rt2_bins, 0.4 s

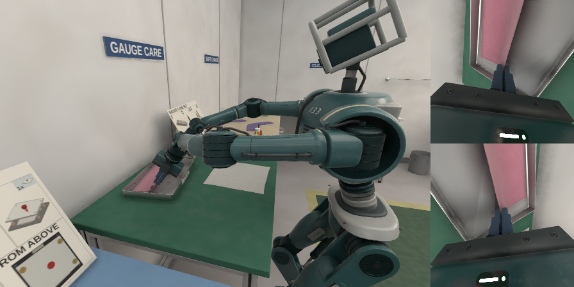R 700 -132 898, 54 8 -84, 83 13 54, 2. L 669 95 900, 55 8 -83, -82 -12 -55, 2. Base. Camera 227 753 1324, 27 -90 -33, -96 -29 -1

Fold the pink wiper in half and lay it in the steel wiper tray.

0 112 126 115 123 150 127 255 112 125 114 124 149 127 255 128 128 128
